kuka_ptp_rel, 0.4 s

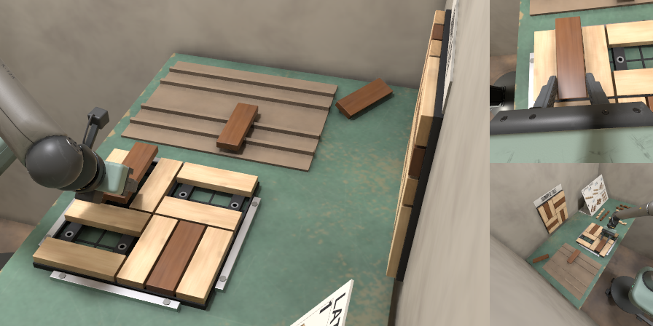R joints 37 31 15 104 -147 -68 -131, 501 -67 58, 0 66 -75, 100 0 0, 45. Torso joints 405. Camera 954 -769 765, -23 74 -64, 96 29 -1

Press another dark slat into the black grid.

PTP_REL {A1 -0.93, A2 -0.82, A3 -0.31, A4 0.31, A5 -1.42, A6 1.16, A7 0.73}
GRIP(35.0)
